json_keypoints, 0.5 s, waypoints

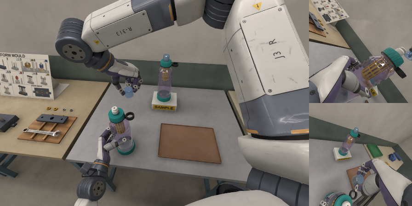R 508 -107 334, 1 -1 -100, 16 -99 1, 27, tips 15 25 124, 24 67 125, 6 66 125, -10 43 56, -22 41 51. L 486 -39 136, 34 -94 3, -94 -34 -2, 78, tips 16 3 126, 21 -90 127, 4 -89 126, -13 -89 122, -27 -89 109. Base. Head -25 44. Camera 124 -35 632, 65 -30 -69, -42 -91 0
{"right": {"points": [506.9, -106.7, 454.1, 504.0, -84.5, 333.9, 511.4, -130.5, 334.3], "thumb": [15.3, 25.2, 124.2], "index": [24.2, 67.1, 125.4], "middle": [5.9, 66.5, 125.2], "ring": [-10.1, 43.1, 55.8], "little": [-21.8, 41.4, 50.7]}, "left": {"points": [445.9, 73.7, 132.6, 440.4, -55.7, 135.4, 532.2, -22.8, 137.0], "thumb": [15.7, 3.0, 125.6], "index": [21.3, -89.6, 126.6], "middle": [4.4, -89.5, 125.6], "ring": [-12.6, -89.5, 121.9], "little": [-26.8, -89.1, 109.1]}, "base": [0.0, 0.0, 0.000], "head": [-0.434, 0.767]}

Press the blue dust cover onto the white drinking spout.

{"right": {"points": [485.3, -38.7, 443.0, 481.1, -24.2, 322.9, 489.2, -54.7, 323.1], "thumb": [15.5, 37.9, 121.1], "index": [23.1, 62.3, 124.1], "middle": [5.8, 60.5, 123.1], "ring": [-10.4, 42.5, 56.0], "little": [-21.4, 41.2, 50.9]}, "left": {"points": [446.2, 73.9, 130.7, 447.8, -52.9, 134.0, 525.1, -25.2, 134.9], "thumb": [12.2, -22.0, 127.6], "index": [20.8, -79.8, 127.2], "middle": [4.7, -79.4, 123.7], "ring": [-12.8, -83.5, 121.8], "little": [-26.9, -87.4, 109.8]}, "base": [-0.1, -0.2, 0.000]}
